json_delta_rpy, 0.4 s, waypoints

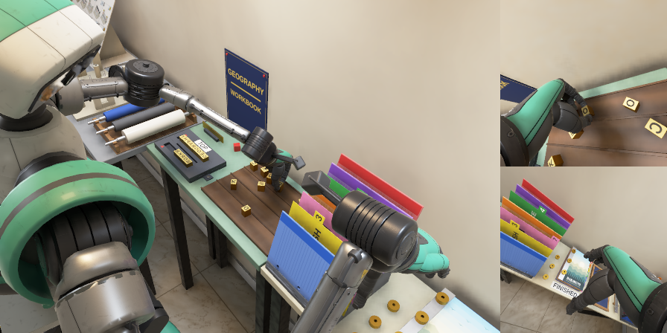R 380 -459 1093, 0 0 -100, 100 0 0, 96, tips 15 -12 123, 21 106 124, 4 106 125, -13 107 122, -28 104 102. L 568 7 834, -1 0 -100, -92 -40 1, 7, tips 15 -31 124, 15 -62 125, 6 -44 73, -10 -40 65, -22 -39 59. Base. Camera 24 -621 1585, 44 63 -64, 82 -58 0

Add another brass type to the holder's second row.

{"right": {"position": {"x": -0.1, "y": 0.1, "z": 0.1}}, "left": {"position": {"x": -0.4, "y": 0.3, "z": 8.2}, "grip": 0.00, "thumb": {"thumb_x": 1.0, "thumb_y": -14.5, "thumb_z": -4.0}, "index": {"index_x": 2.1, "index_y": 13.4, "index_z": -4.1}, "middle": {"middle_x": 0.0, "middle_y": -0.2, "middle_z": -4.1}, "ring": {"ring_x": 0.0, "ring_y": 0.0, "ring_z": -4.1}, "little": {"little_x": 0.9, "little_y": -0.6, "little_z": -3.9}}, "base": {"forward": 0.0, "left": -0.1, "turn_left": 0.0}}
